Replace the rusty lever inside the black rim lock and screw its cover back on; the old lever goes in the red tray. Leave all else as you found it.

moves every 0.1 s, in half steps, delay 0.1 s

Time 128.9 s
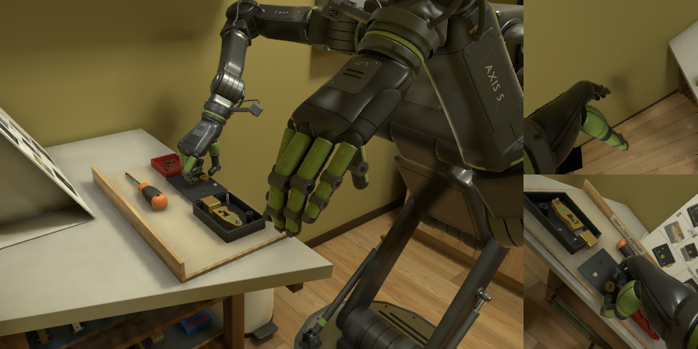C526 R468614468500600500440500420020t517522606i517571608m506544574r490540566l479539559e487534559 L516551343500600499579500561096t515512623i521394624m504394625r487393622l472396602e581562359

R503506500
R503498500
Ri500501500
hold
hold
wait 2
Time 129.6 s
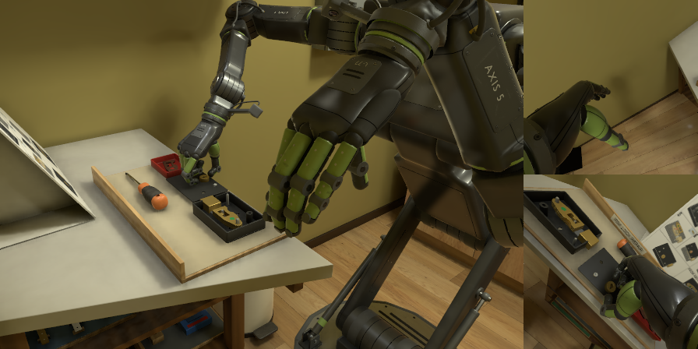C526 R468614468500600500440500420020t517523606i517572607m506544574r490540566l479539559e487535558 L516551343500600499579500561096t515512623i521394624m504394625r487393622l472396602e581562359

Rt500501500i500499500
Rt501505500i501495500
hold
Ri500495500
Ri500495500
Rt500501500i500495500
Rt500499500i501495500
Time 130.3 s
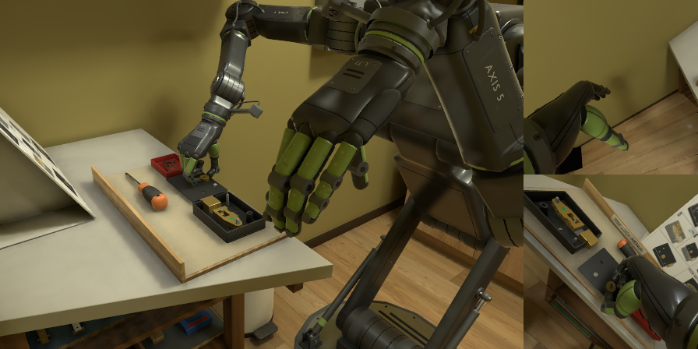C526 R468614468500600500440500420011t518528607i518564608m506544574r490540566l479539559e487535558 L516551343500600499579500561096t515512623i521394624m504394625r487393622l472396602e581562359

Rt499497500i500495500
R501498501t500504498i501496498m500500499
Rt501513495i502490494m500500497r500500498l500500498
R504500502t502521491i503484489r500500497
R503500500t502520491i504482489m500500497l500500497
Rt502521490i503480488m500500497r500500497
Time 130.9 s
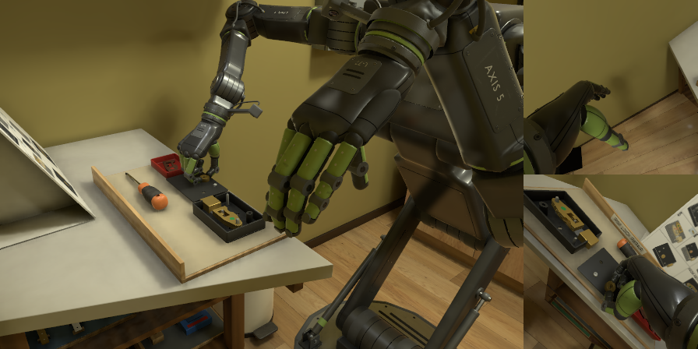C526 R467614468500600500440500420008t518529606i519561607m506544572r490540564l479540558e487535559 L516551343500600499579500561096t515512623i521394624m504394625r487393622l472396602e581562359

Rm500500497r500500497l501501498
Ri504479487m500500497l501501498
Rm500500497r500500497l501501498
hold
R500500500m500500497r500501497l500500498
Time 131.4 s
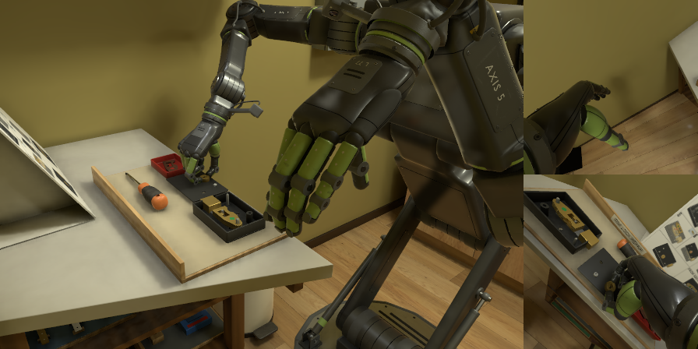C526 R468614468500600500441500420008t517530607i518561608m506544567r490540560l479541554e487535559 L516551343500600499579500561096t515512623i521394624m504394625r487393622l472396602e581562359

hold
Rm500501497l500500498
hold
Rr499501499l500501499
R500498500
hold
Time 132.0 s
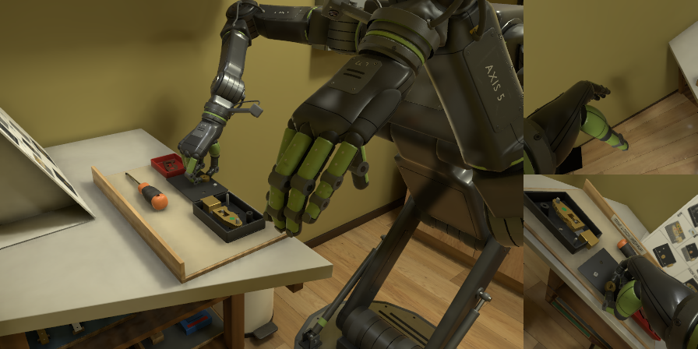C526 R468614468500600500441500420008t517530607i518561608m506545563r490542557l479541551e487535559 L516551343500600499579500561096t515512623i521394624m504394625r487393622l472396602e581562359

hold
R503498500
R503496500
R501492501
R500490500
R501486499
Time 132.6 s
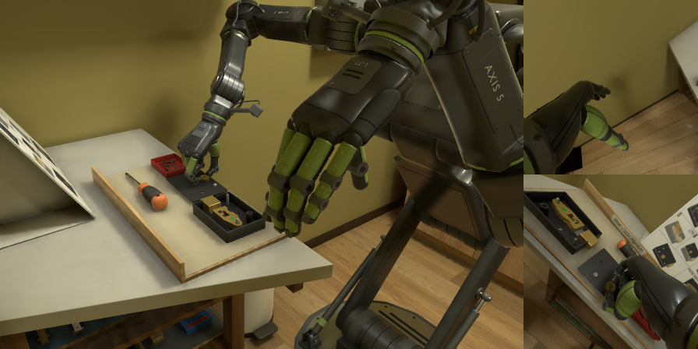C526 R468614468500600500440500420008t517530607i518561609m506545563r490542557l478542551e487534559 L516551343500600499579500561096t515512623i521394624m504394625r487393622l472396602e581562359

R504480499
R504478499
R504482499
hold
hold
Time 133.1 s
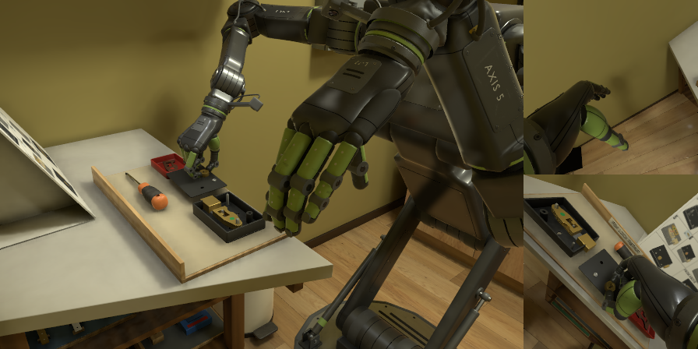C526 R468610468500600500440500420008t517530607i518561609m506545563r490542557l478542551e488534560 L516551343500600499579500561096t515512623i521394624m504394625r487393622l472396602e581562359

hold
R500492500
R503488500499500501500
R503486500
R506484497499500501500
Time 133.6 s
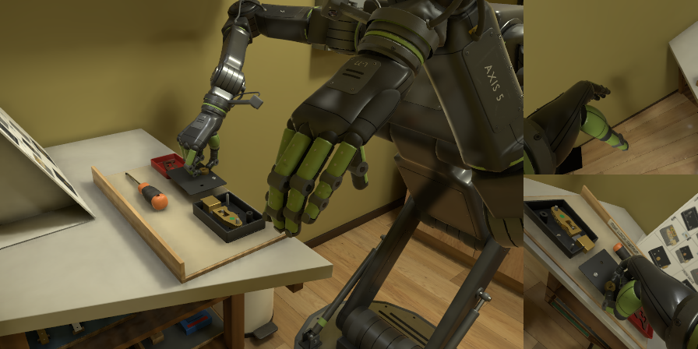C526 R468609468500600500440500420008t517530607i518561609m506545563r490542557l478542551e489534560 L516551343500600499579500561096t515512623i521394624m504394625r487393622l472396602e581562359

R509482492497500503500
R514482482
R520482471499498501500
R525484465499498501500
R531486456499498501500
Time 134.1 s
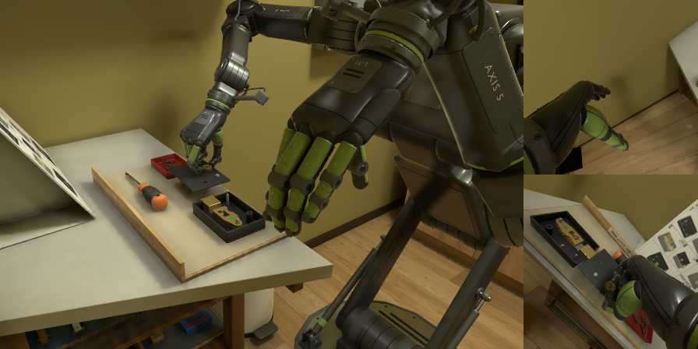C526 R470605463498600498441497419008t517530607i518561609m506545563r490542557l478542551e487533559 L516551343500600499579500561096t515512623i521394624m504394625r487393622l472396602e581562359

R537488448499498501500
R540492440
R543496434499498501500e461492420
R543498437
R540496443500498500500
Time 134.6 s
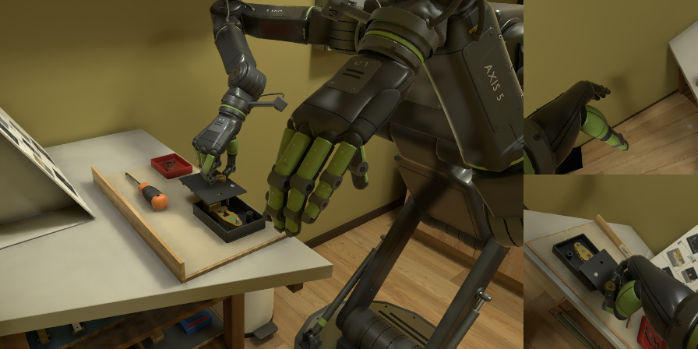C526 R480604448497600497442496418008t517530607i518561609m506545563r490542557l478542551e478532543 L516551343500600499579500561096t515512623i521394624m504394625r487393622l472396602e581562359

R535500452500498500500
R529502463
R521502473
R517500480
R511502488
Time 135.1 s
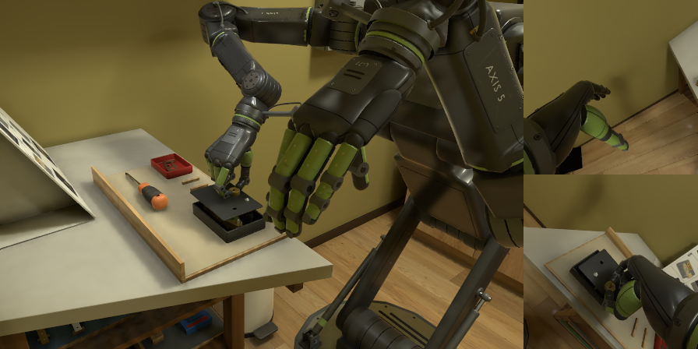C526 R488605437498600497443496418008t517530607i518561609m506545563r490542557l478542551e473533527 L516551343500600499579500561096t515512623i521394624m504394625r487393622l472396602e581562359

R507502493
R504500496
R503500500
hold
hold
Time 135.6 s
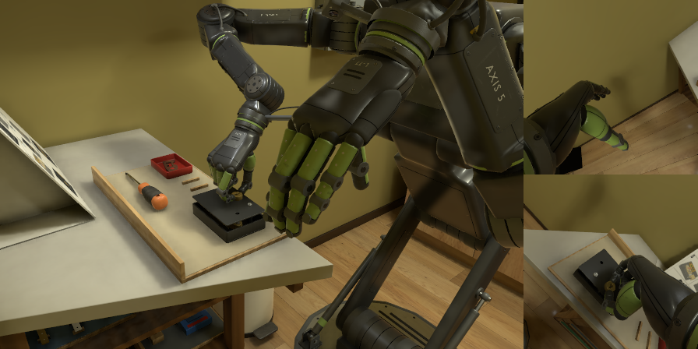C526 R489606435498600497443496418008t517530607i518561609m506545563r490542557l478542551e472534524 L516551343500600499579500561096t515512623i521394624m504394625r487393622l472396602e581562359

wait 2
R501496499500498500500t503520489i505479485r500501499
R501498499
hold
R501500501
R501502501
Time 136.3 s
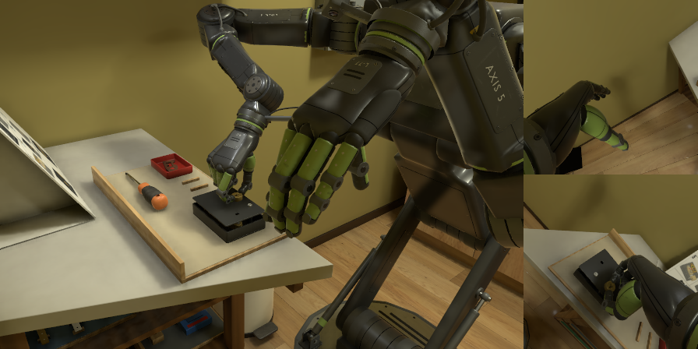C526 R489607435498600497444497417008t518530607i518561609m506545563r490543556l478542551e472535524 L516551343500600499579500561096t515512623i521394624m504394625r487393622l472396602e581562359

R501504501
R503502500
R503500500
R501498501500500503500
hold
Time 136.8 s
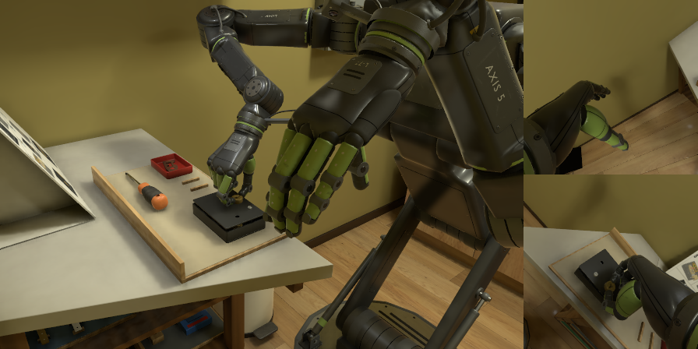C526 R489608435498600497444497417008t518530607i518561609m506545563r490543556l478542551e472535523 L516551343500600499579500561096t515512623i521394624m504394625r487393622l472396602e581562359

R503496500500500500500
hold
hold
hold
R501496501500498503500
R501498501501496504500
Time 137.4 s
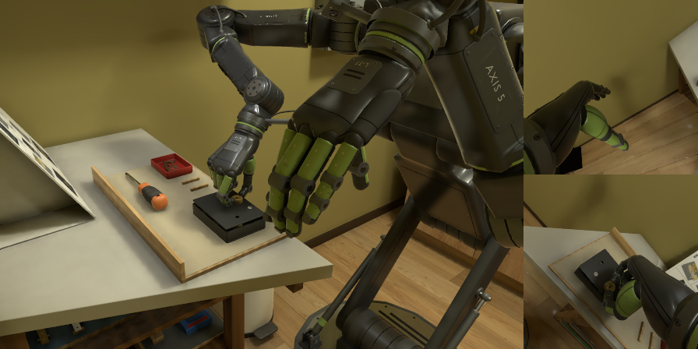C526 R489608435497600498444497417008t518530607i518561609m506545563r490543556l478542551e472535523 L516551343500600499579500561096t515512623i521394624m504394625r487393622l472396602e581562359

R503502500
R503504500
R501506501
R501506501
hold
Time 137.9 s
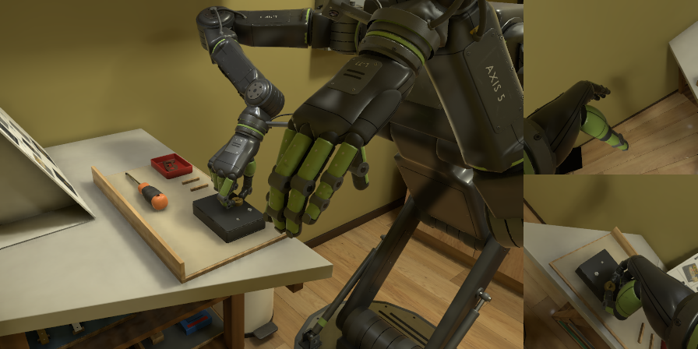C526 R489609435496600498445496416008t518530607i518561609m506545563r490543556l478542551e472536523 L516551343500600499579500561096t515512623i521394624m504394625r487393622l472396602e581562359

R501496501
hold
hold
hold
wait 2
R503498500t501516492i504482488
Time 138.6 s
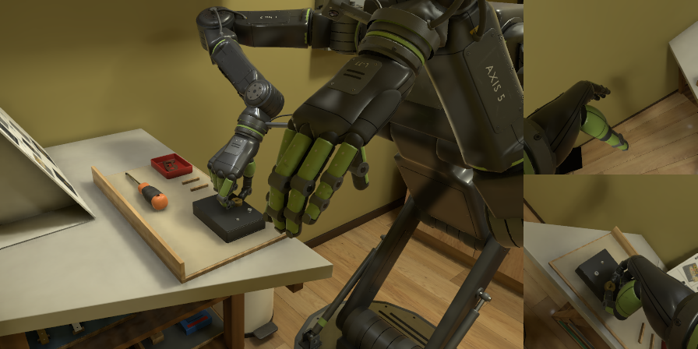C526 R489610435496600498445496416008t518530607i518561609m506545563r490543556l478542551e472536523 L516551343500600499579500561096t515512623i521394624m504394625r487393622l472396602e581562359

Rt500507497i501492496
Rt500499500i500501500
Rt500497501i500503500
Rt500495500i500505500
Rt499489501i499511499m500499505r500498503l500499503
Rt499492500i499508499m500500506r500498506
Rt499498499i499504499m500500506r500500505l501498506
R501498501m500500506r500500503
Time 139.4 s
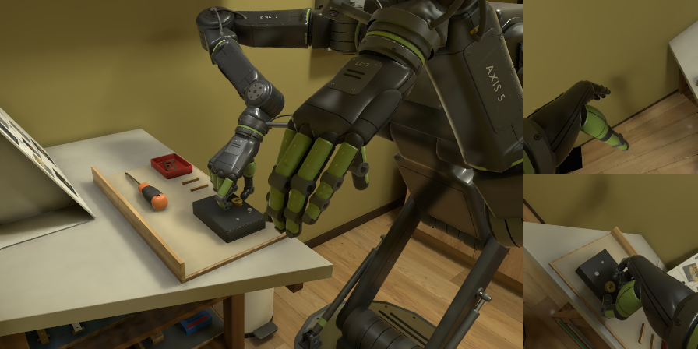C526 R489610435496600498445496416023t517520608i517572608m506544567r490541559l478541553e472536523 L516551343500600499579500561096t515512623i521394624m504394625r487393622l472396602e581562359

R501492501m500499505r500500502l500500503
R501484501501498501500r500500502l500500502
R504480499500492500500m500500502r500500502l500500502
R507480493501486499500t501504500i501495500r500499503
R510486491501478499500t501508500
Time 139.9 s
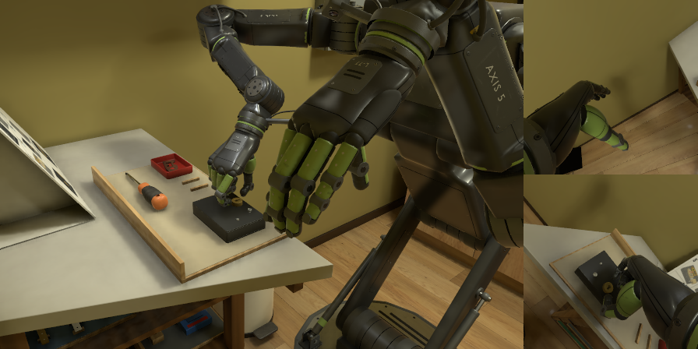C526 R489607435496600498448496415021t516522607i517572608m506543574r490541564l478539559e472535523 L516551343500600499579500561096t515512623i521394624m504394625r487393622l472396602e581562359

R512492489501472499500t500508498i501492497m500500498r500499500l501500499
R513496488501470499500t500506500i500495500m499500500r500500501l501500500
R514496485500468497500t500504500i500496500m500500501
R515498487500468497500t500499501i500497502m500500501r500500501
R515498487501468499500t501500500i500497500
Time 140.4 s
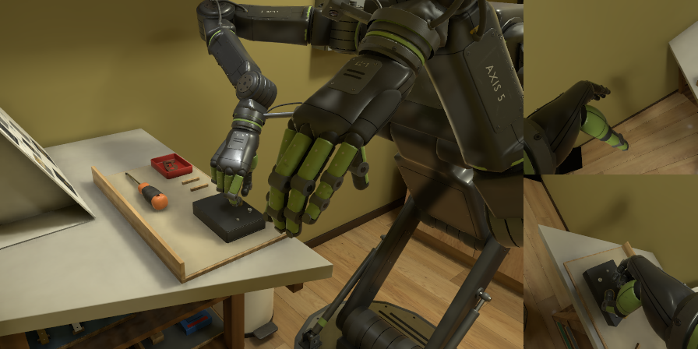C526 R492605431498600499471499404007t517531606i518564608m506543574r490540566l479539559e472531523 L516551343500600499579500561096t515512623i521394624m504394625r487393622l472396602e581562359

R513496488501468499500t500501500e500472479
R513498488500468497500t501507497i502492496m500500499r500500498l500500499
R512498489500476497500t500502500i500499500m500500501r500501500l500499500
R507498493501484499500i500501501m500500501r500500501
R504496496500490500500r500500501l500500501
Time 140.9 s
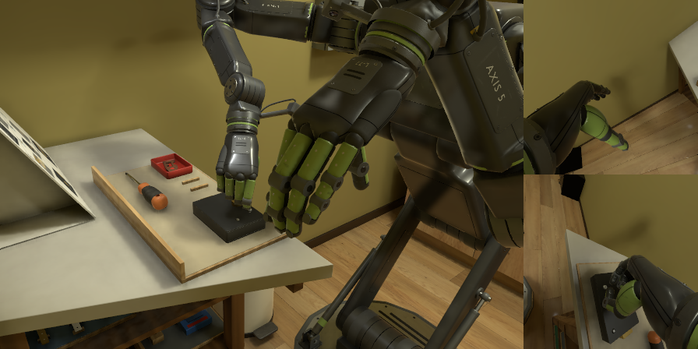C526 R495606428500600500499500400000t518535605i519557606m506543574r490540565l479539559e472525518 L516551343500600499579500561096t515512623i521394624m504394625r487393622l472396602e581562359

hold
Rt500499500
hold
hold
R503502503
R501506504
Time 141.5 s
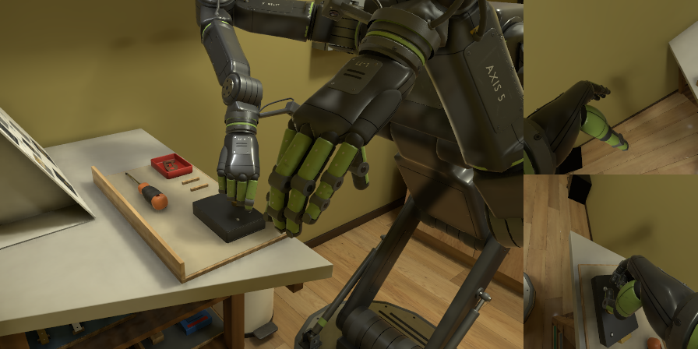C526 R495606428500600500503500400004t518533606i518560608m506543575r490540566l479539560e472524517 L516551343500600499579500561096t515512623i521394624m504394625r487393622l472396602e581562359

R501508504
R500510503499502499500
R501510501
R501508501
R501508501
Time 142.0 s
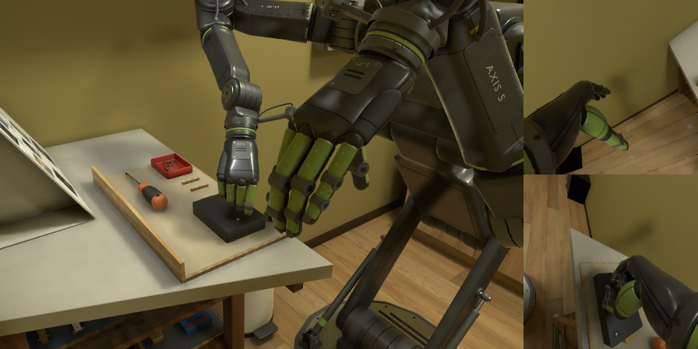C526 R495608428500600500503500400004t518533606i518560608m506543575r490540566l479539560e471526518 L516551343500600499579500561096t515512623i521394624m504394625r487393622l472396602e581562359

R501508501
R503508500
R503508500
R501498501
hold
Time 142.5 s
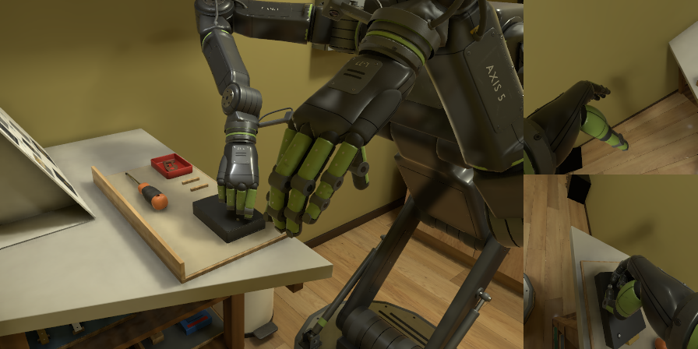C526 R495610428500600499503499400004t518533606i519560607m506543575r490540566l479539560e471528517 L516551343500600499579500561096t515512623i521394624m504394625r487393622l472396602e581562359

Ri499501500
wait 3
Rt500501500i500499500
R501496501t500505500i501495500
R501494501500500503500
Ri501495500
Rt500499500i499500500
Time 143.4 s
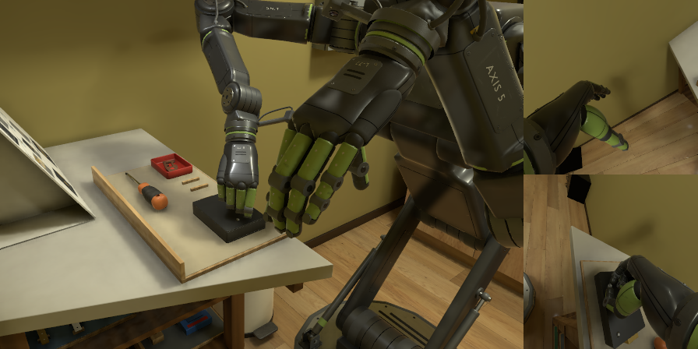C526 R495610428500600500503500400000t518536606i519558608m506543575r490540566l479539560e471528518 L516551343500600499579500561096t515512623i521394624m504394625r487393622l472396602e581562359

Rt500500498i500497498m500500499r500500499l500500499
R501498501500502500500t501504497i501494496m500500497r500500497l500500497
R501498501500504500500t501507496i502491495l501500497
R503498503500508500500t501505497i501494496m500500497r500500497
R504500504501534499500t501507497i502492496m500500497r500500497l501501498
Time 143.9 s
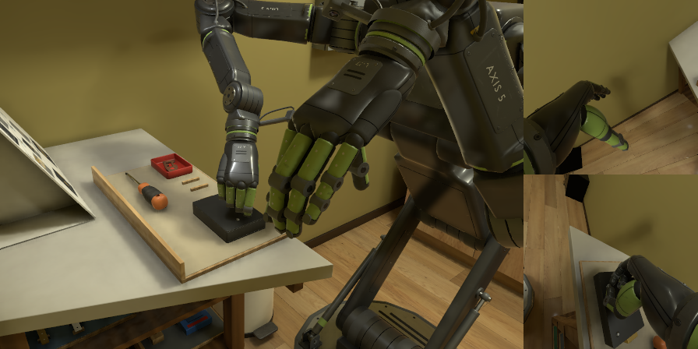C526 R495610428499600500500500400000t518537605i519556607m506543572r490540564l479539557e471528518 L516551343500600500579500561096t515512623i521394624m504394625r487393622l472396602e581562359

R503500506501562499500i502491496m500500497l501501498
R503500506500574500500m500500497r500500497l500500498
R503500506500578500500t501507496m500500497r500500497l500500498
R504502507500578500500m500500497l500500498
R505502506501578501500m500500497r500501497l500501498
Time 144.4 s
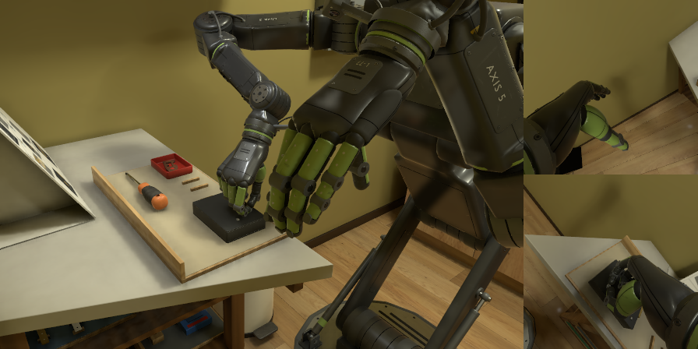C526 R495609428500600500444500417000t517537606i521556608m506544567r490540559l479540554e471538515 L516551343500600499579500561096t515512623i521394624m504394625r487393622l472396602e581562359

R505502506501578501500
R505502506500576500500t502507496m500501498l500501498
R505502506500576500500e514524429
R507500505503578500500t502508496m500501498r499501499l500501499e516502419
R507500505503578500500e518472415
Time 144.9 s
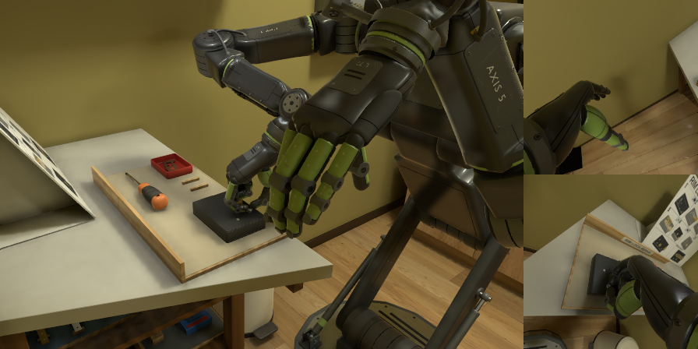C526 R496609429500600499403500476000t517537606i521556608m506544564r490541557l478541551e473546497 L516551343500600499579500561096t515512623i521394624m504394625r487393622l472396602e581562359

R507500502500574500500e520460420
R505500503500546500500r500502499e516466448
R504500502501518499500t502506497i500493496r500501499
R503500503501502499500t501502499i500498499r500499500e505486488
R504500502500492500500t500499500i500501500e500476494
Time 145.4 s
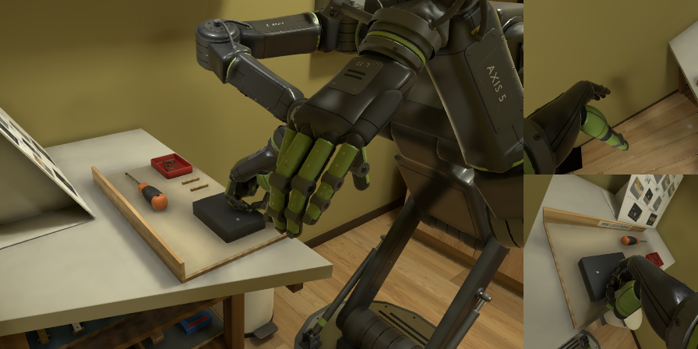C526 R496609429500600500402500519000t517537606i521556608m506545563r490543556l478542551e476539482 L516551343500600499579500561096t515512623i521394624m504394625r487393622l472396602e581562359

R501500501500458500500t500496500i500503500e494460511
R500500500500424500500i500504500
R497500500500410500500t500498500e478478568
R497496500499406501500i500501500
R497496500499406501500i499501500m500499503r500499502l500499502
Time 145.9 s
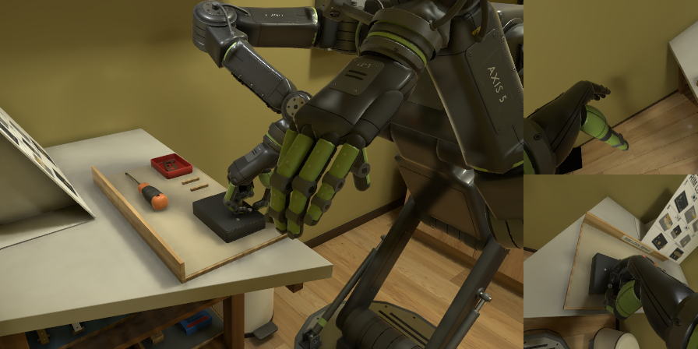C526 R496610429500600501407500463003t517534606i521560608m506545563r490541556l478542551e474531489 L516551343500600500579500561096t515512623i521394624m504394625r487393622l472396602e581562359

R497494497497406500500t500499500i498501500m500499506r500499506l500499503
R499498499499406499500i498501500l501498506e492488587
R499498499500406500500t500499501i498501500m500500506l500499504e496490576
R499496496497406500500m500500506r500500502l500500503
R500496494497412500500r500500502l500500502
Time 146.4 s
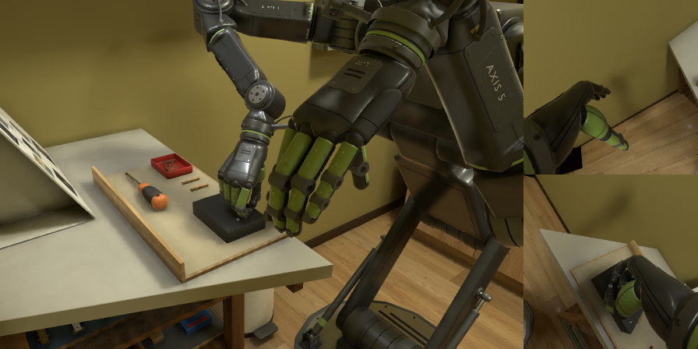C526 R496610429499600501470501404004t517533606i518561608m506544570r490540562l478540556e471526511 L516551343500600499579500561096t515512623i521394624m504394625r487393622l472396602e581562359

R499494496497446500500r500500502
Rr500500502
Rm500500501r500500502l501500501
Rt500505500i500495500l501499502
hold
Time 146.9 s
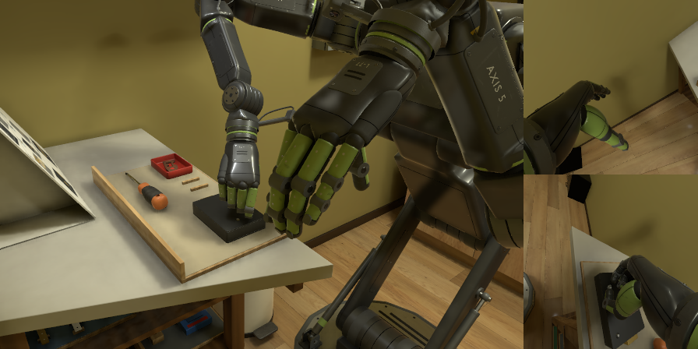C526 R495610428499600500503500400004t517533607i518561608m507543574r490540565l478540559e472517511 L516551343500600500579500561096t515512623i521394624m504394625r487393622l472396602e581562359

Ri501495500
Rt500497500i501495500
Ri500499500
Rt500501498i500497498m500500499r500500499l500500499
Rm500500497r500500498l500500498
Rt501504498i501496498r500500497l501500497e498510504
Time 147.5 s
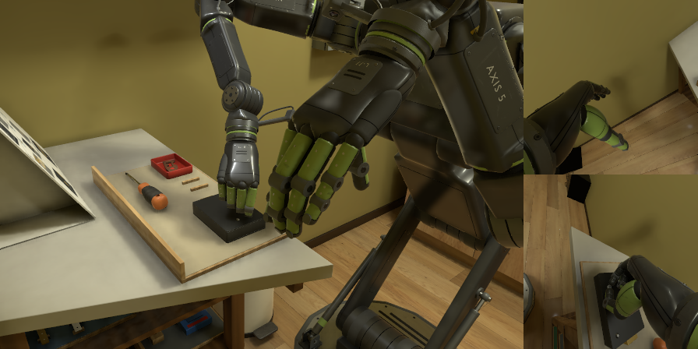C526 R495610428500600500503500400000t517534606i519555608m507543574r490540566l479539560e472517511 L516551343500600500579500561096t515512623i521394624m504394625r487393622l472396602e581562359

R501498501500502500500m500500497
R501498501500504500500m500500497r500501498l500501498
R503500503500508500500t500504498i500496498r500501498e497526511
R503502506500534500500t500505498i500495498m500500498r500501498l500501498e493558525
R501500507500562500500i501495498m500500498r500501498l500501498
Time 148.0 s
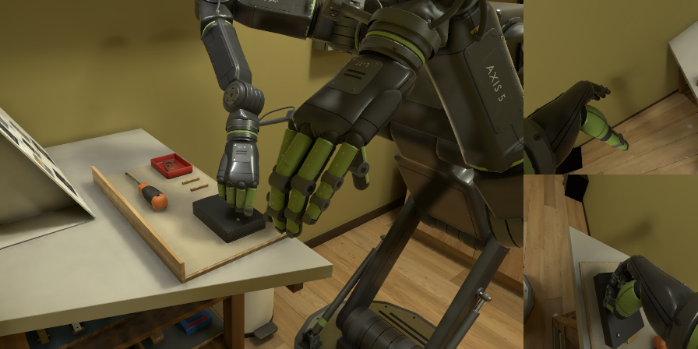C526 R495610428500600500499500400000t517536606i519555607m507544569r490541562l479540556e472521513 L516551343500600499579500561096t515512623i521394624m504394625r487393622l472396602e581562359

R500500508500574500500t501506497i501494497m500500498r500501498
R501502507500578500500i501493496m500501498r500501498l500501498
R501502507500578500500t501507497i501492496m500501498r500501498
R504502507500578500500i502492496m500501498r500501498l500500498e504522432
R504502507501578501500t501508496i502491495m500500498r500501498e506512422
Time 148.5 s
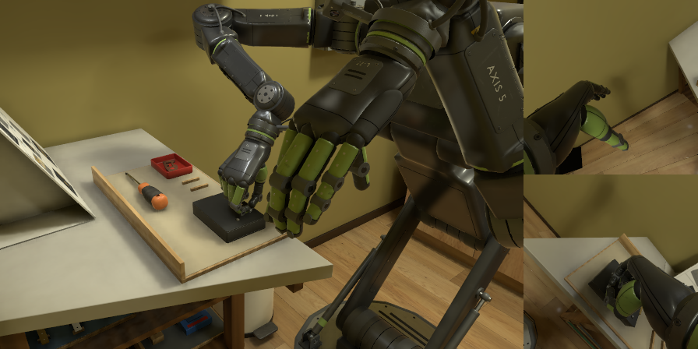C526 R495609428500600500438500421000t517536606i519555608m507545566r490542559l478541553e471535510 L516551343500600500579500561096t515512623i521394624m504394625r487393622l472396602e581562359

R505502506503578500500m500500498l500500499
R505502506501578499500m500500498r500500498l500501499
R505502506500578500500
R507502505500576500500e521500428
R507502505501572499500e524470425
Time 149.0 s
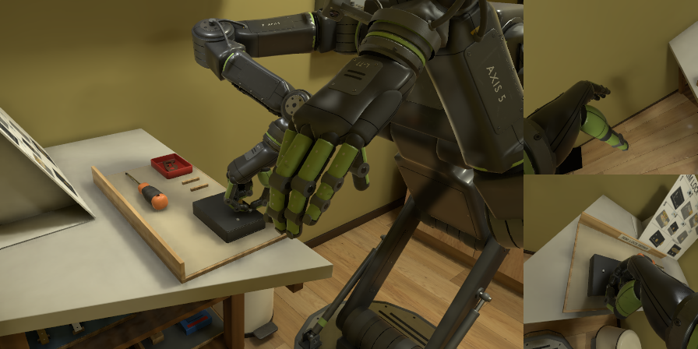C526 R495609429500600499401500483000t518537606i520555608m507545563r490543556l478542551e474540491 L516551343500600499579500561096t515512623i521394624m504394625r487393622l472396602e581562359

R505500503503546500500e517470450
R505500503501518501500t501506497i501493497e508484476
R505500503500504500500t500502499i500497499
R503500503499492499500t500499500i500501500
R501502501500458500500t500496501i500503500
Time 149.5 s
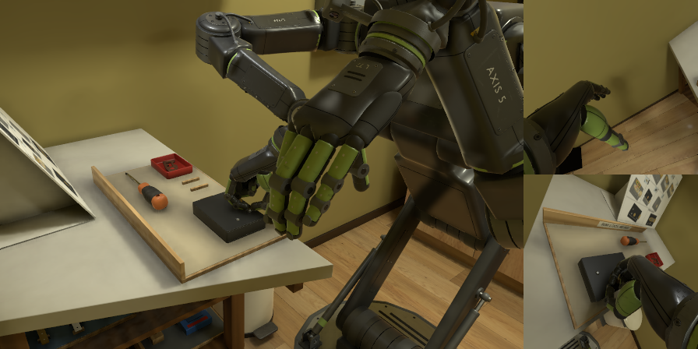C526 R496609429499600500402499519000t518537606i520555608m507545563r490543556l478542551e477535481 L516551343500600500579500561096t515512623i521394624m504394625r487393622l472396602e581563359

R500502500500424500500t500496500i500504500
R499498499500408500500t500498500e481462560
R497496500499406501500
R497496500499406501500i499502500m500499504r500498502l500499501
R499498499499408499500m500500506r500498506l501498505
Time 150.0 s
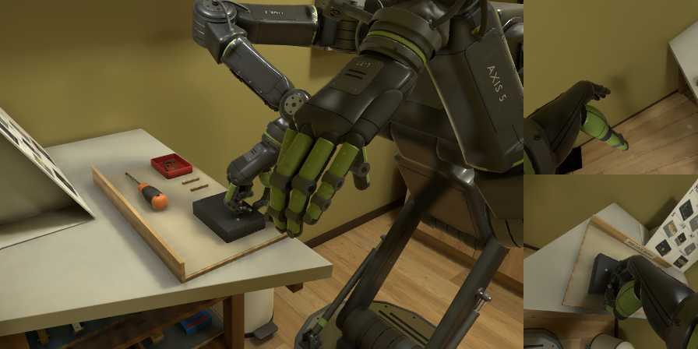C526 R496610429499600500411499455003t518534606i520559608m507545563r490543556l478542551e473528493 L516551343500600500579500561096t515512623i521394624m504394625r487393622l472396602e581562359

R499498499499408499500i499501500m500500506r500500505l500499503e491500592
R497496497497406500500m499500506r500499503l501499505e495506585
R499498496497406500500t500499500i499500500m499499505r500500502l501499504
R502496496497414500500r500500503
R500494494497446500500m500500502r500501503l500500502
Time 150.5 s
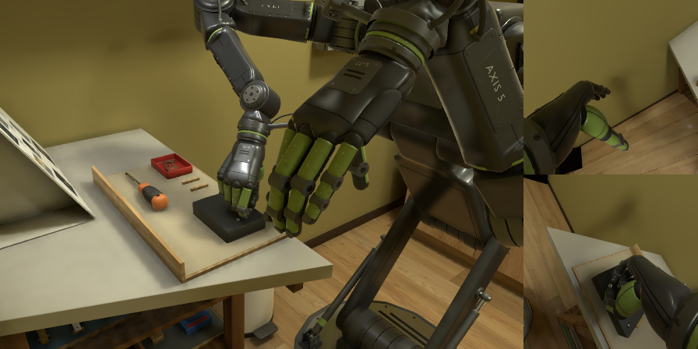C526 R496610429499600501479501402004t518533606i519561608m506544572r490540562l479539557e471523513 L516551343500600499579500561096t515512623i521394624m504394625r487393622l472396602e581562359

R499494496r500500502l500500501
Rr500500502
Rr500499501
R500498503500500500500
R501498501
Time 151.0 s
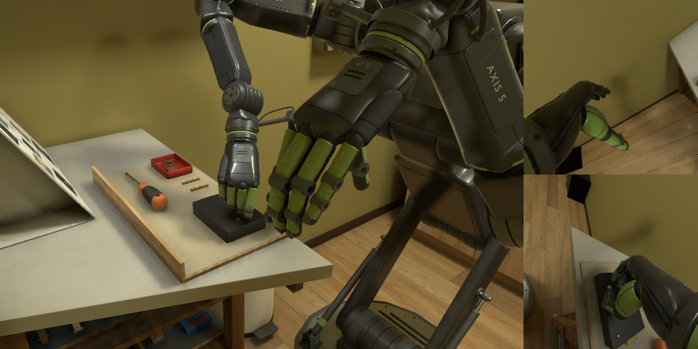C526 R495610428499600500503500400004t518533606i518561608m506544574r490541566l479539559e472517511 L516551343500600499579500561096t515512623i521394624m504394625r487393622l472396602e581562359

R501498501t500505500i501495500
R500498503
R500498503501500499500i501495500
Ri500495500
Rt500499500i500500499
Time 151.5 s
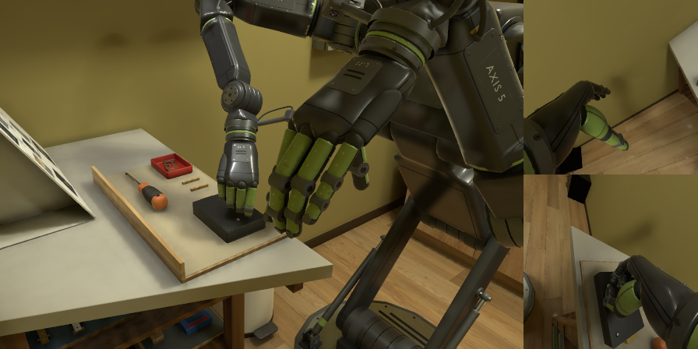C526 R495610428500600500503500400000t518537606i519557608m506544574r490540566l479539559e473516511 L516551343500600499579500561096t515512623i521394624m504394625r487393622l472396602e581562359

R501500501500502500500t500500499i500497498e497516508
R500500503500504500500t501501498i501497497m500500498r500500498l500500498e495522515
Rt500502498i500495498m500500497r500500497e497518511
R501500504500520500500t500502499i501495499m500500497l500500497
R501502507500550500500i501495498m500500497r500501498
